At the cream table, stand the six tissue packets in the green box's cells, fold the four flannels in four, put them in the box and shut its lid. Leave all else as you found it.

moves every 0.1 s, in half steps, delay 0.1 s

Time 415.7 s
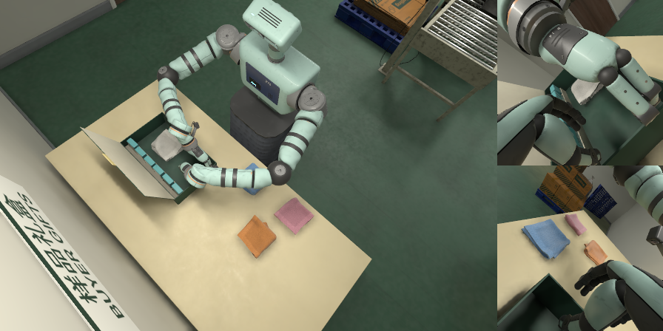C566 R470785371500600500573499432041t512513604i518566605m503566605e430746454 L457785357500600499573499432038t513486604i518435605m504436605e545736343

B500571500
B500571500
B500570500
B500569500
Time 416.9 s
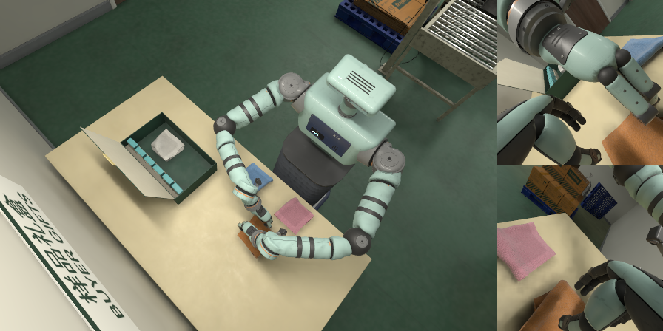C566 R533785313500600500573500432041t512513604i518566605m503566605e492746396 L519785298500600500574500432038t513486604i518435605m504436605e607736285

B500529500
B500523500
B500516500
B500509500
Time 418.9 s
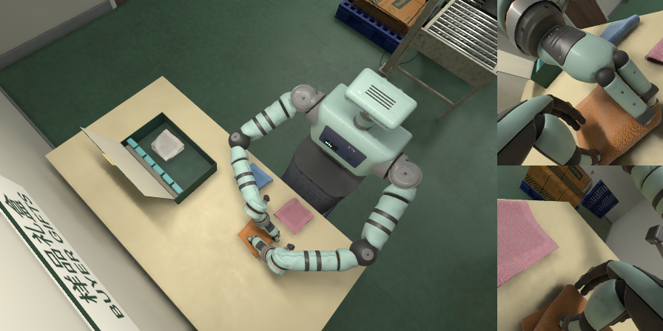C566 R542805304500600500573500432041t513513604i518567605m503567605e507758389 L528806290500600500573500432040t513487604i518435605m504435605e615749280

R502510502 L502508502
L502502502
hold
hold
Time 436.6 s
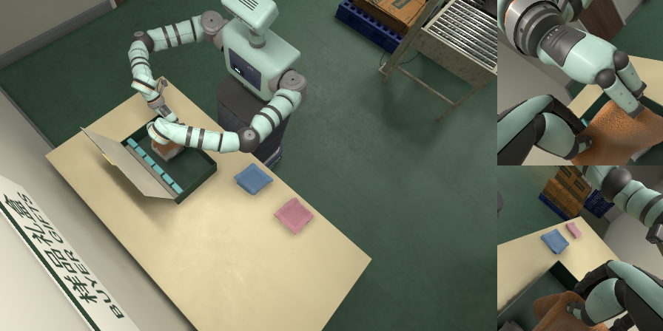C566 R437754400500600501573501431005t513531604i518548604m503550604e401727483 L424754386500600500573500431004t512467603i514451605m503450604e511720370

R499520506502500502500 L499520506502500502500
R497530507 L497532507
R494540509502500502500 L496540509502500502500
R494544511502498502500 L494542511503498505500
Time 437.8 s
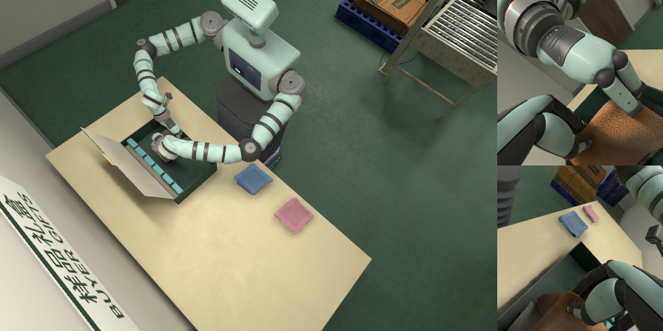C566 R436777403489599511572515433005t513530604i518547604m503549604e402736482 L423777389489599510572515432004t512467603i514451605m503450605e515738369

R514518492501500504500i499484493 L514518490503500505500
R514518490502500502500 L516518491
R516516489502500502500t503527487 L516516489502500502500
R519514487m501492497 L517514487
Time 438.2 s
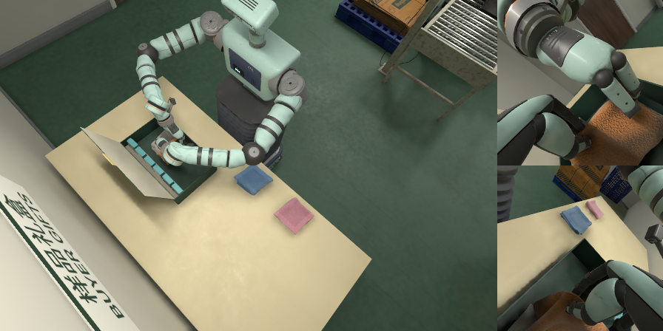C566 R438782400487598512572518433005t513530604i518547604m503548604e404738479 L425782386487598512572518433004t512467603i514450605m503450605e519743368

R517512487498500500500 L517512487498500498500
R519510487498500498500 L519512487
R519510487496500497500 L519510487498500498500e509498494
R519510487496500497500 L519508485496500497500
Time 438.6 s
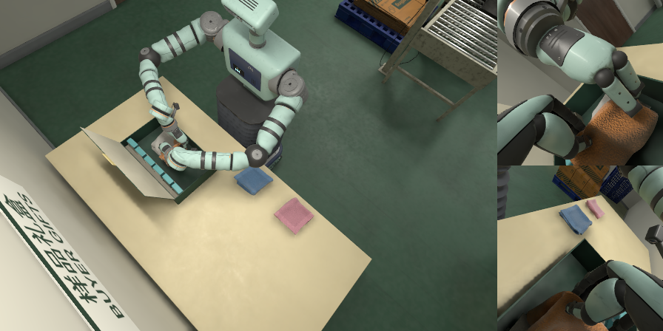C566 R443785396487599511572517433005t513530604i518547604m503548604e407741474 L430786382488599512572517433004t512467603i514450605m503450605e522745366

R519510487496500497500 L519508487
R519510487496500497500 L519510487496500497500
R519510487496500497500 L519510485497500495500
R519508487497500495500 L519510485
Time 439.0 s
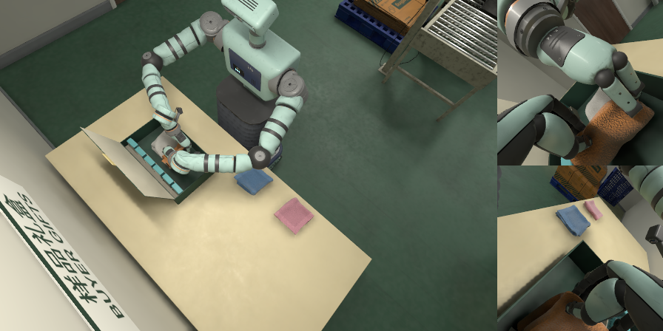C566 R446788393489599510573514433005t513530604i518547604m503548604e409743472 L433788379490599509572514432004t512467603i514450605m503450605e525745365

R519508485497500495500 L519510487496500497500
R517512487496500497500 L517510487494500497500
R516514489496500497500 L517512487497500495500
R516514489496500497500 L517514487497498495500
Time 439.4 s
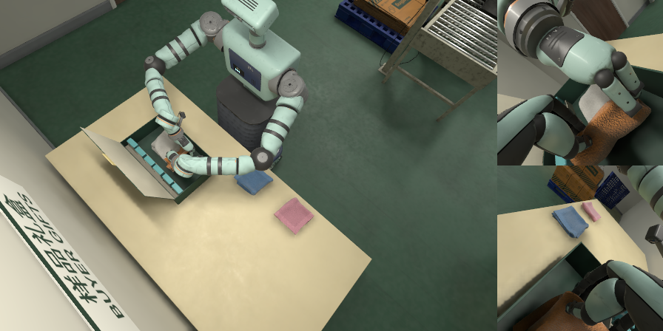C566 R450791390492599508573511433005t513530604i518547604m503548604e411746470 L437791376492599507572510432004t512467603i514451605m503450605e527745364

R517514487496500497500 L517514487496498497500
R518516489495500495500 L516516489496500497500
R518518489 L516518489496500497500
R514518490496500497500 L514516488497500495500
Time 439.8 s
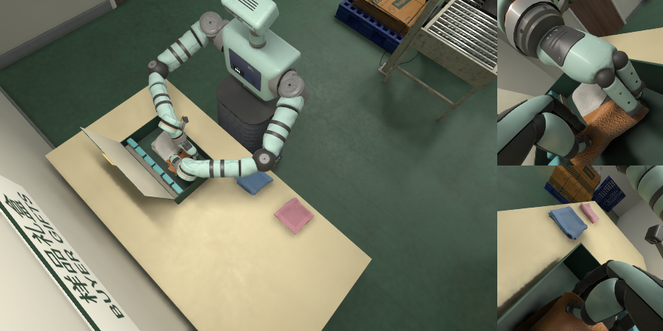C566 R453795387495600505573507432005t513530604i518547604m503548604e414750468 L440795372495600505573507432004t512467603i514451605m503450605e529747363

R514516490496500497500 L514516490497500495500t504476488
R512518492496502497500 L514518492496500497500
R514518492494500497500 L512518492496500497500
R514518492495500495500i499484493 L512518492497500495500
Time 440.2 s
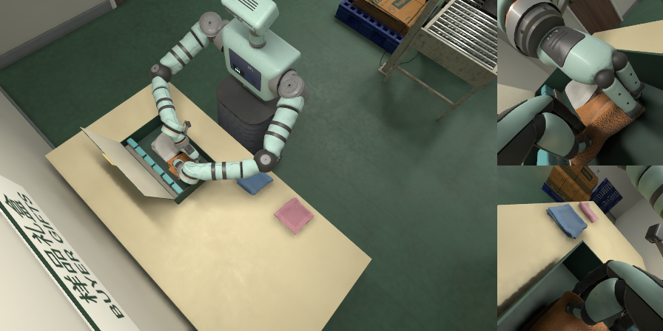C566 R456800384497600503573504432005t513530604i518547604m503549605e417753467 L443800370497600502573504432004t512467603i514451605m503450604e531748363

R511518494 L512518492497500495500
R511518494496500497500 L511516494496500497500
R509514494496500497500 L509514496496500497500
R509512496496500497500 L509512496496500497500
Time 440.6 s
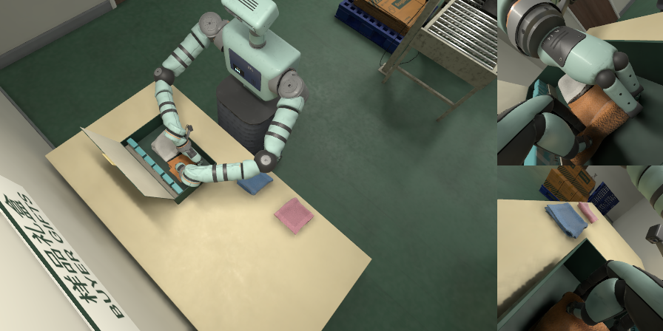C566 R458805382500600500573500432005t512531604i515547604m503548605e420757466 L445804368500600500573500432004t512467603i514451605m503451604e531749363

R507512497496500497500 L507512495496500497500
R505508497496500497500 L505508497496500497500
R504506499 L504506499
Li503517493
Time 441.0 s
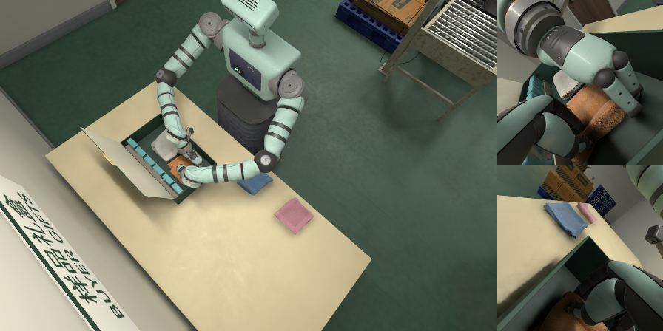C566 R460807380502600498573497432005t512531604i515548605m503549605e422760466 L447807366502600498573497432004t512467603i514451605m503451604e531750364

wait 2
Lm500508497
hold
Rt503521491i502488495m500494497 Lt501482492i499513495m500505498
Rt501507497i502498498m500501499 Lt500495498i500503498m501499499
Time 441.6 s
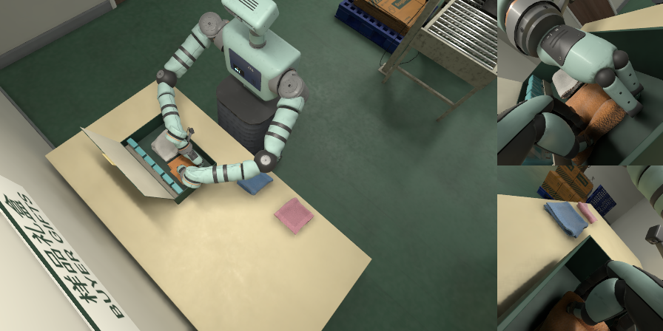C566 R460808380502600498573497432005t512531604i515548605m503549605e422760465 L447808366502600498573497432004t514468603i517451605m503451604e531751364

Rt500495500i502505500m500505500 Lt499507501i500495500m501495501
Rt499493500i501506500m500505500 Lt499508501i501494500m500495501
Rt499493501i500505501m500504501 Lt499508501i501495501m500495501
Rt499494501 Lt499506501i501496501
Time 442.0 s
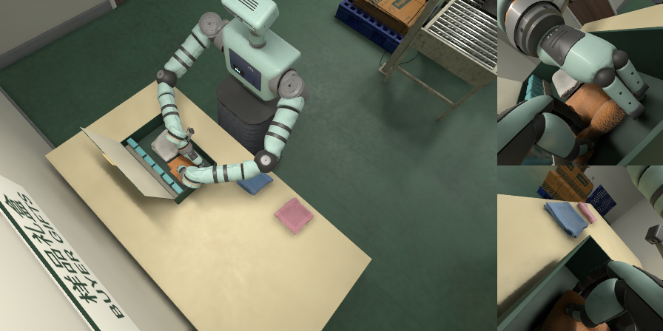C566 R460808380502600498573497432014t513527604i518553605m503554605e422760465 L447808366502600498573497432013t513473604i517448605m504447605e531751364

Ri500501500m500501500 Lt500502500m500499500
Rt500495501i500501500m500501500 Lt500501500i500496500m500499500
Rt500492500i500504500m500504500 Lt500503500i500492500m500496500
R500496502t500492500 Li500492500
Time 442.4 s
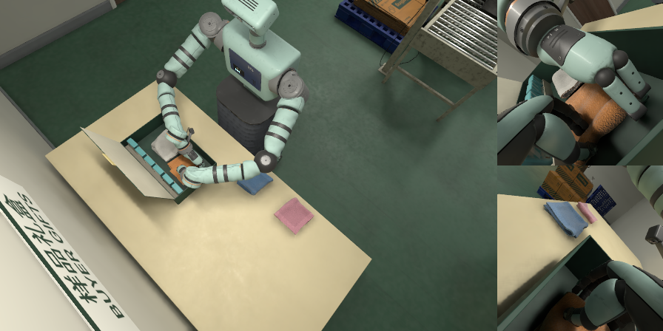C566 R460808380502600498573497432021t512523605i518556605m503556605e422760466 L447808366502600498573497432020t512477605i518444605m504445605e531751364

Rt500493500 L500494502t500503500i500493500
hold
Rt501497500 L501496504i500498500m500499500
Rt501496500i500502500m500502500 L501498504t500502500i500498500m500498500
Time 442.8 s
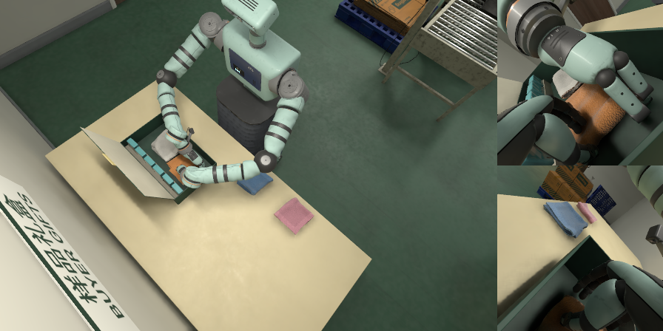C566 R460807380502600498573497432031t512516605i518560606m503560606e422760465 L447807366502600498573497432029t512481605i518437605m504441605e531750364

R501496504t501494500i500505500m500505500 Lt500505500i500495500m500494500
R501494504t500496500i500502500m500503500 L502496502t500503500i500498500m500497500
Rt500495499i500504499m500504499 L502492502t500505500i499496500m500495500
R500492502 L499492504
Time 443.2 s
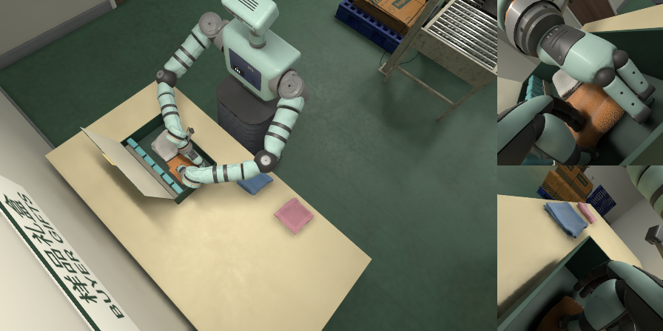C566 R460807380502600498573497432039t513512605i518563606m503563606e422760466 L447807366502600498573497432036t512484605i518434605m504437605e532750363

R500490502i500502500m500502500 L499492504i500499500
R500490502t500501500 L500490502i500502500
R501488504t500503500 L502486502
R501482504t500504501 L502482502i500502500
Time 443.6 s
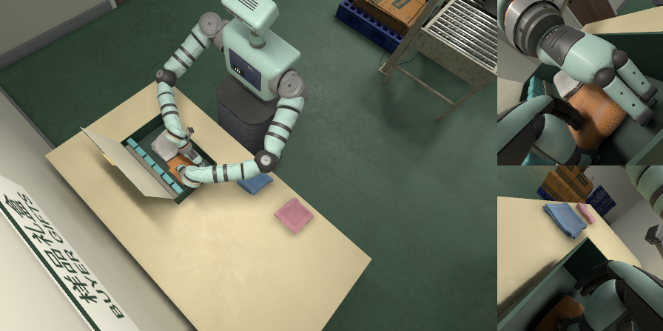C566 R460806380502600498573497432044t513509604i518566605m503565605e421759466 L447806366502600498573497432041t512487605i517433605m503434605e531750363

R502474502 L502474502
R500468502 L502468502
R502464502 L502462502
R502462502 L502462502
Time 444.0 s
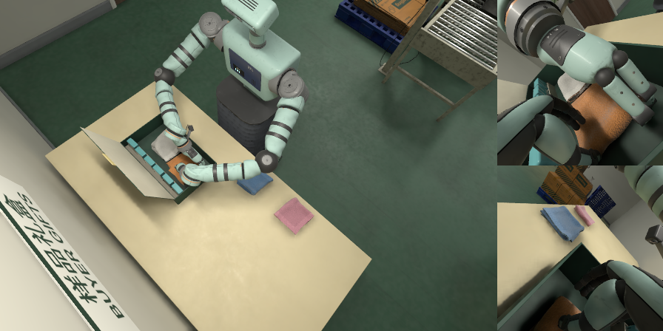C566 R460800380502600498573497432040t513513605i518565606m503565605e419756465 L447800366502600498573497432040t512487605i517434605m503434605e532746362

R500474502 L502474502
hold
L500496502
hold
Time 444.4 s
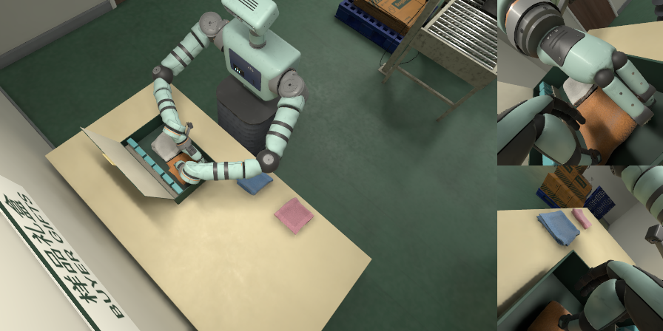C566 R460796380502600498573497432040t513513605i518565606m503565605e419754465 L447796366502600498573497432040t512487605i517434605m503434605e533745361

hold
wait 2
R501496504
L499498504
hold
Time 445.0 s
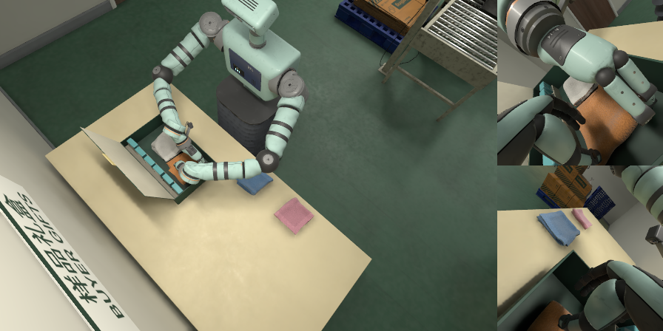C566 R460796381502600498573497432040t513513605i518565606m503565605e419754465 L447796366502600498573497432040t512487605i517434605m503434605e532745361

L502496502
hold
R499494504 L502494502
R497486506 L504486501e498490500
R497478507502500500500t500501500 L507476497502500502500t501499500i500501500m500501500e503486496
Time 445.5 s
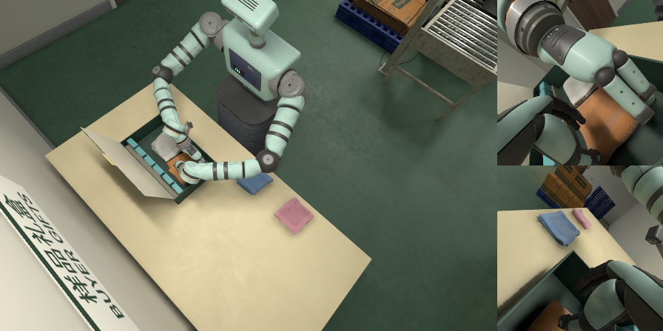C566 R460796381502600498573497432040t513513605i518565606m503565605e418754465 L447796366502600498573497432040t512487605i517434605m503434605e532745361

R494468509504500503500 L509468496
R487466516i500499500m500499500 L511466494502500502500
R475466524502500502500 L518464491502500502500
R457468535 L524468490502500502500
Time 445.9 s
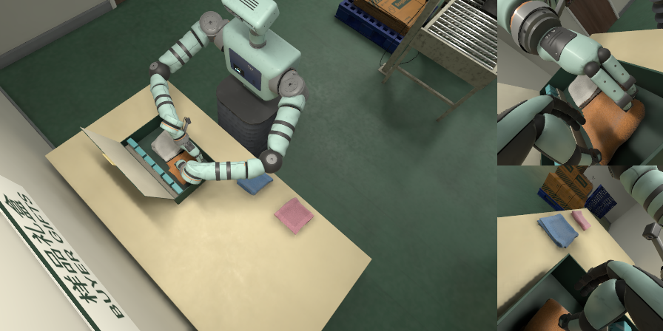C566 R457790383501600499573499432039t513514605i518565606m503565605e416750466 L449790364500600499573499432039t513486605i517435605m504435605e535741360

R436470547 L535472486
R426476547 L541476487
R429482533 L543480498
R439486511 L542488512
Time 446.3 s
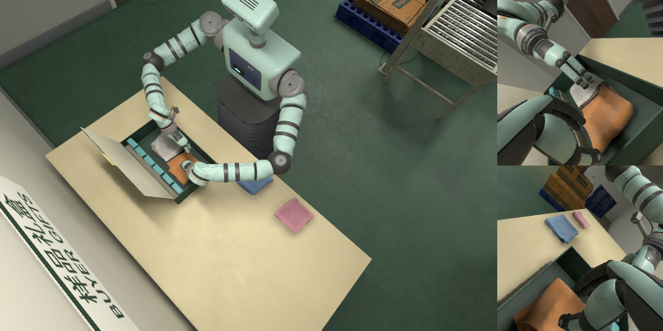C566 R443784392500600499573500432038t513514605i518565606m503565605e408747476 L456784362499600499573500432039t513486605i517435605m504435605e542739357

R450492484 L539494528
R462496466 L536496537
R471498462502500502500 L529498540
R484498464 L515498541502500500500
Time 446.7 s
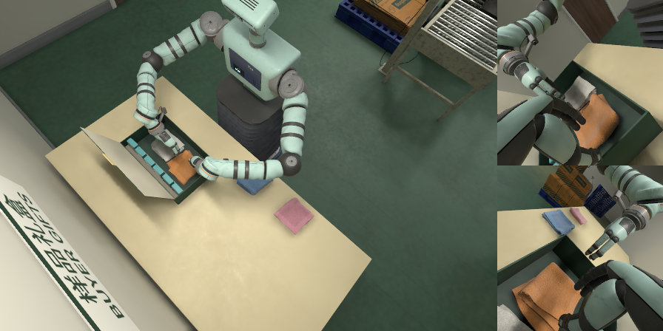C566 R432783388501600500573500432038t513514605i518565606m503565605e408745475 L465784367499600499573500432039t513486605i517435605m504435605e552738356

R502500468501500504500 L494500544504500501500
R516500470501500504500 L475500546504502503500
R524500472503500505500 L465500546503502505500
R526500470503502505500 L463500544506500503500e462508505
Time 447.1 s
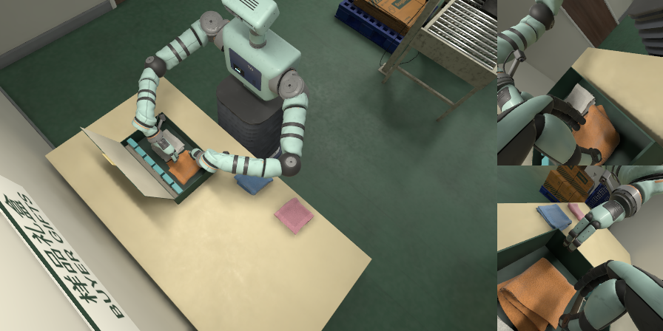C566 R433784380498600502574503432038t513514605i518565606m503565605e413743467 L462784377498600501573502432039t513486605i517435605m504435605e552739356

R526500470501502504500 L463500544504500503500e462506505
R525500476501500504500 L466500540503500505500e466510506
R519500483 L474500532
R512498490502500502500 L484498521
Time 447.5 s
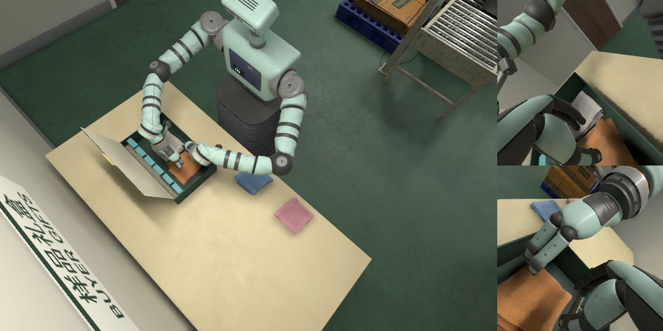C566 R438785374496600505573506432038t513514605i518565606m503565605e419742459 L454785386496600504573506432039t513486605i517435605m504435605e544740357

R507496497
L499496504
hold
hold
R499498504
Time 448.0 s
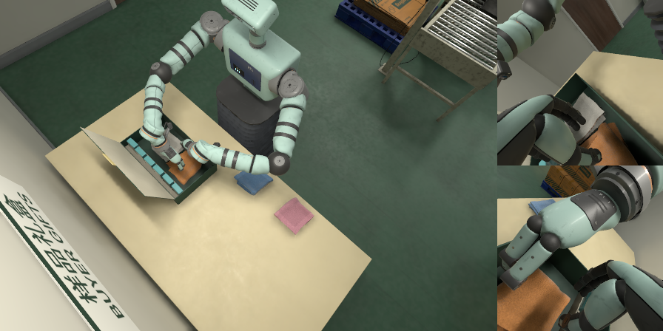C566 R439785373495600505573507432038t513514605i518565606m503565605e421741457 L453785387495600505573506432039t513486605i517435605m504435605e542741357

hold
R499498504
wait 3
B498504500
B493512500
B487521500
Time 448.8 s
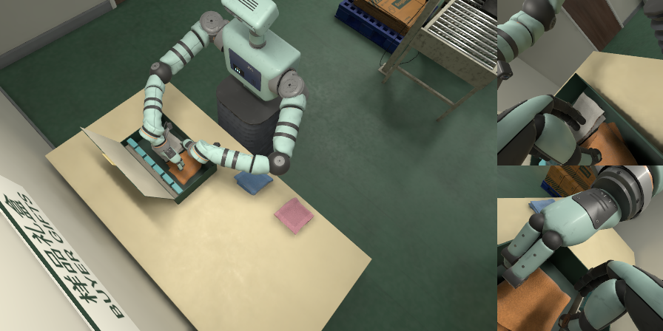C566 R439785373495600505573507432038t513514605i518565606m503565605e421741457 L453785387496600504573506432039t513486605i517435605m504435605e543741357

B482530500
B478538500
L508496500502500502500 B474545500
B471550501
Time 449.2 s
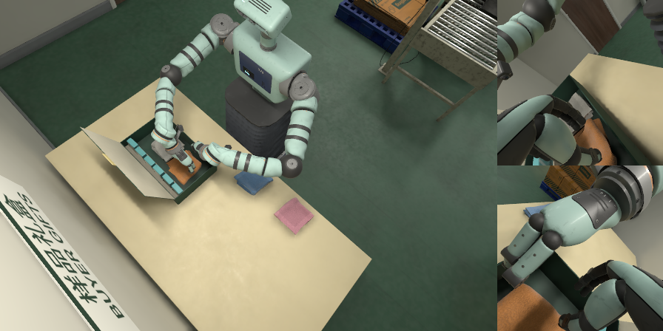C566 R457785369495600505573507432038t513514605i518565606m503565605e441741453 L470785383495600504573506432039t513486605i517435605m504435605e563741353

B468554501
B467556500
B467556500
B467556501
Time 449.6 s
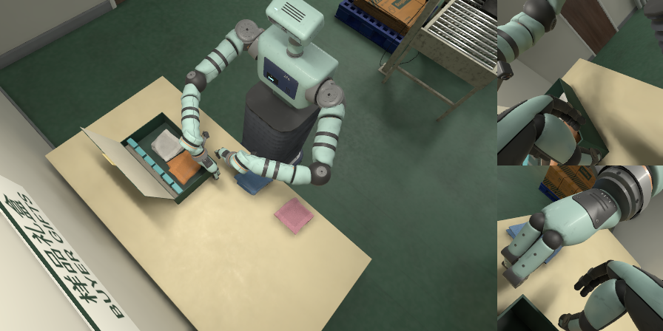C566 R480785363495600505573507432038t513514605i518565606m503565605e462741448 L494785378495600505573507432039t513486605i517435605m504435605e584741348

B468554501
B471550500
B474544500
B477538500
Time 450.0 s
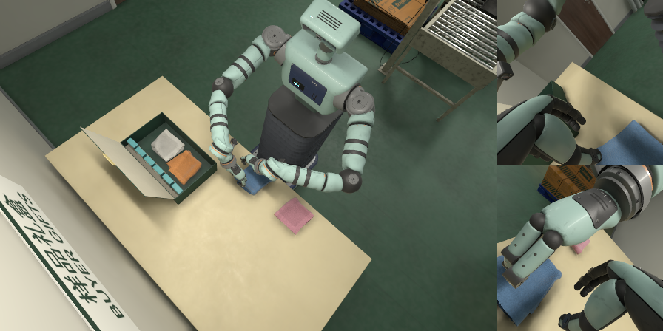C566 R508785357494600505573508432038t513514605i518565606m503565605e489741441 L522785371494600505573508432039t513486605i517435605m504435605e611741342

B482531500
B487522500
R495498503 B492513500
hold
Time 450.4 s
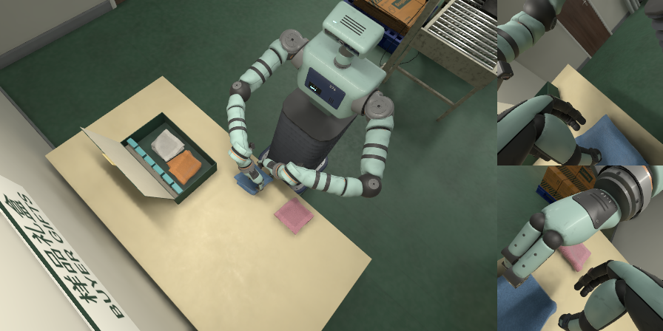C566 R524785353494600505573508432038t513514605i518565606m503565605e505741438 L538785368494600505573508432039t513486605i517435605m504435605e626741339

hold
hold
hold
hold
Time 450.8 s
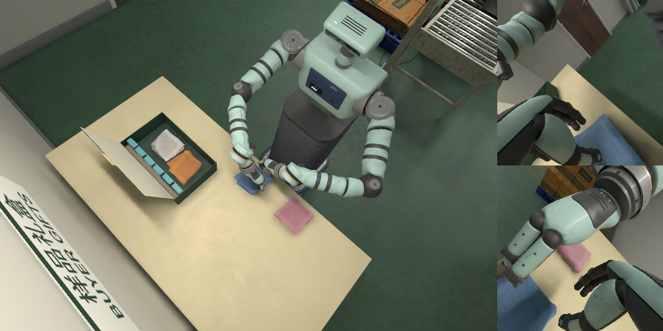C566 R524785353495600505573507432038t513514605i518565606m503565605e506741438 L538785368495600505573507432039t513486605i517435605m504435605e628741338

hold
hold
hold
R500512502 L500512502
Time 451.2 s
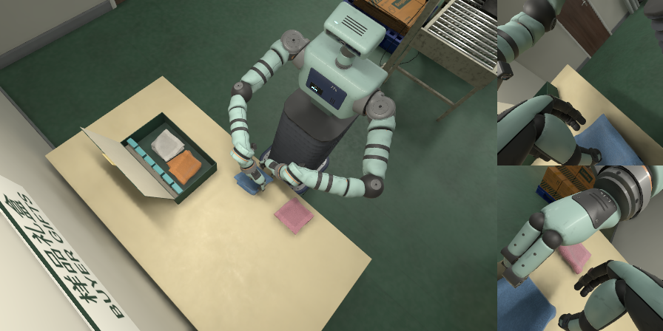C566 R525785353495600505573508432038t513514605i518565606m503565605e506741438 L539785368495600505573507432039t513486605i517435605m504435605e628741338

R504528499 L502528500
R507544497 L504544499
R509554498 L505554497
R506552499 L504554499
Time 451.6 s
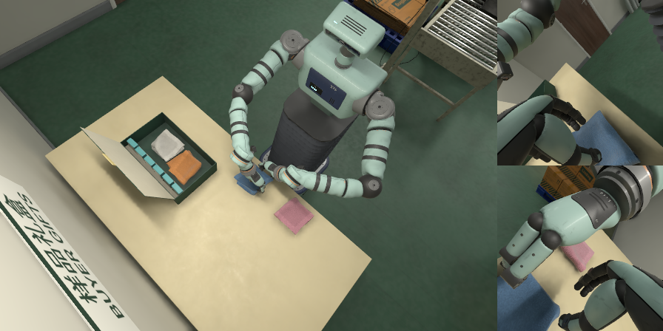C566 R525791353495600505573507432038t513514605i518565606m503565605e508745437 L539791367495600505573507432039t513486605i517435605m504435605e628745339

R504546501 L502548502
R500542502 L499544504
R499540504 L502540502
R501530504 L502530502
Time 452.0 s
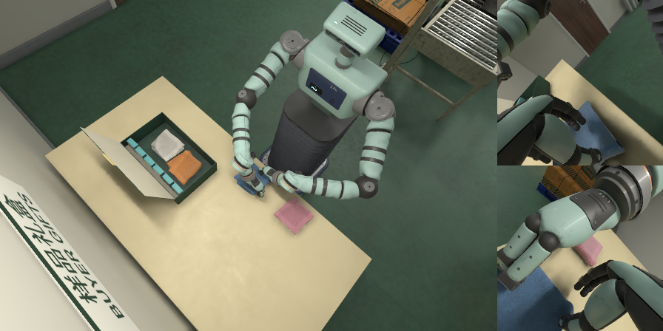C566 R526803352495600505573507432038t513514605i518565606m503565605e512750436 L539803367495600505573507432039t513486605i517435605m504435605e629752341

R502520502 L502522502
R501510504
R501500504 L500500502
hold
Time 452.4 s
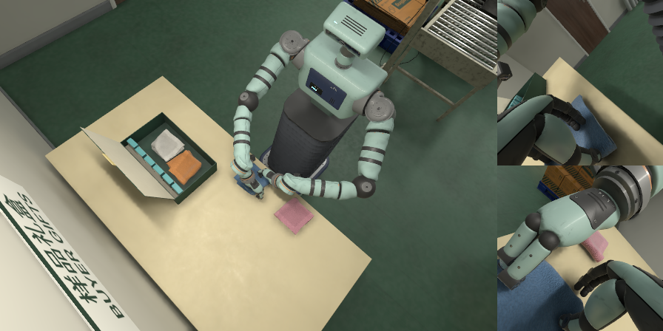C566 R526809352495600505573507432038t513514605i518565606m503565605e514753435 L539808367495600505573507432039t513486605i517435605m504435605e628755343

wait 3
R502496502
R504494503
hold
hold
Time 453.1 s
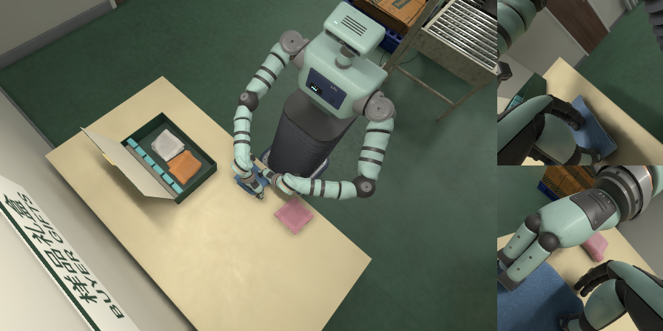C566 R526808352495600505573507432038t513514605i518565606m503565605e514753435 L539808367495600505573507432039t513486605i517435605m504435605e628755343

hold
R499498504 L502498502
R499500504 L502500502
R502502502
R502502502 L500500502
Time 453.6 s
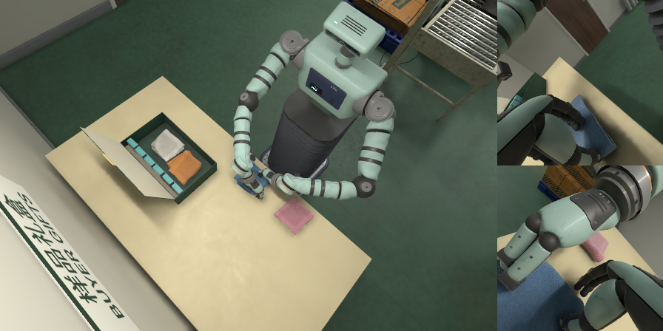C566 R526809352495600505573507432038t513514605i518565606m503565605e514753435 L539809367495600505573507432039t513486605i517435605m504435605e628755343

R501500504
L501500504
R499498504 L501500504
R499500504 L500500502
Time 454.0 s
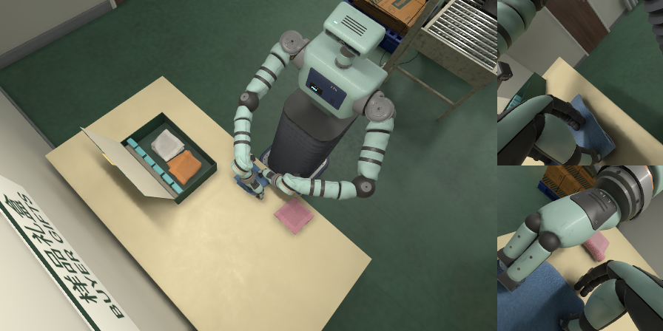C566 R526809352495600505573507432038t513514605i518565606m503565605e514753435 L539809367495600505573507432039t513486605i517435605m503435605e628755343

Rt500502500i500498500m500499500 L500500502t500497499i500502500m500501500
R501500504t500507499i500495499m501497499 Lt500489498i500506499m500503499
Rt500502500i500498500m500499500 L500500502t501483496i500511498m500506499
Rt500507499i500495499m500497499 Lt501483496i500511498m500506499
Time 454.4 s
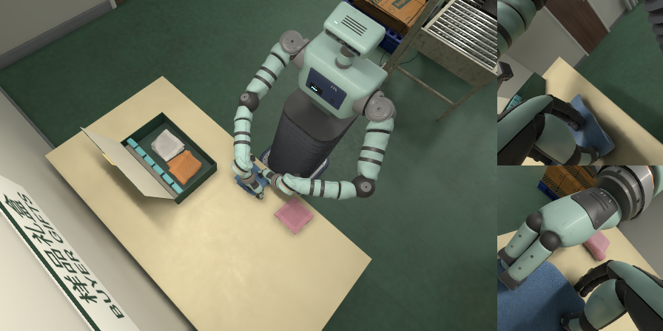C566 R526810352495600505573508432032t513517604i518561605m503563605e515753435 L539810367495600505573507432027t513478603i517440605m504437604e628756343

R502500502t500499500i500501500m500500501 L502500502t501491498i500507499
L502502502t500498500i500503500m500503500
Rt500497500m500501500 Lt500503502i500500501
R500500502t500497501 Lt500504502
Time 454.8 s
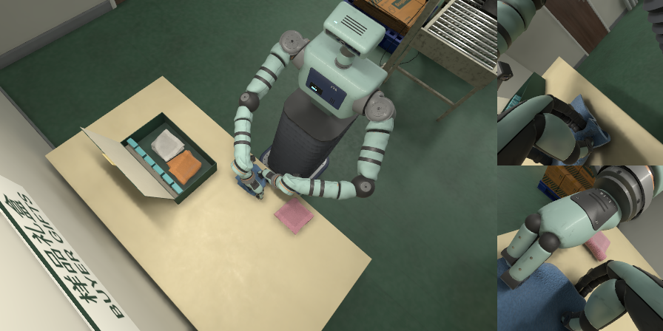C566 R526810352495600505573508432032t513517604i518561605m503563606e515753435 L539810367495600505573507432015t513471602i517445604m504441604e628756343

Lt500504502
R499500504 L502502502m500502501
Li500499500
Lt500501500
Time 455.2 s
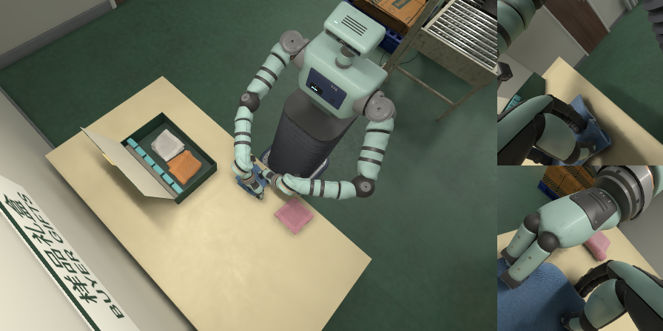C566 R526811352495600505573508432033t513517605i518562605m503563605e515753435 L539810367494600505573508432020t513476604i517445605m503442605e628756343

hold
R499502504
Rt500501499 Lt500501500
Rt500506499i500497500m500499500 L500502502t500503501i500498501m500499500
Rt500502500i500499500 Lt500505501i500496501m500498500
Rt500504500i500498500
Rt501510498i500495499m500497499 Lt500504500i501495501m500497501
